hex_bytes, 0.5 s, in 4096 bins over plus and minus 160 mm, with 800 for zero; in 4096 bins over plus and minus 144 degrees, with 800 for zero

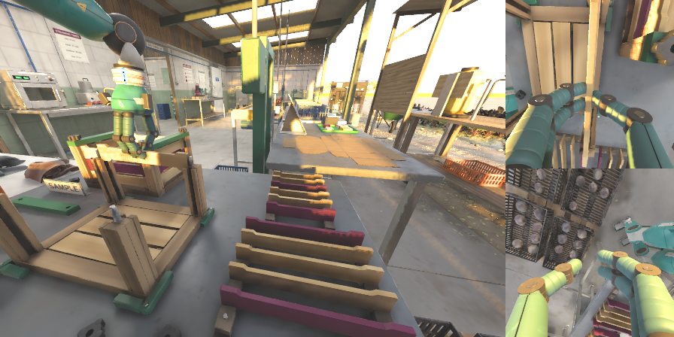R 362 66 -189, -1 100 1, -96 0 -29, 20, tips 0 -19 145, 12 18 146, -12 18 147. L -273 133 395, -7 99 -9, 20 10 97, 1, tips 0 9 145, 12 -9 146, -12 -10 146. Base. Head 46 24. Camera 316, 0 41 91, 100 0 0

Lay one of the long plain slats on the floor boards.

800800800800800800D6E80080080080080080080080080082083EA667FE7DA803FFF800800800800800800800800800800800800800800
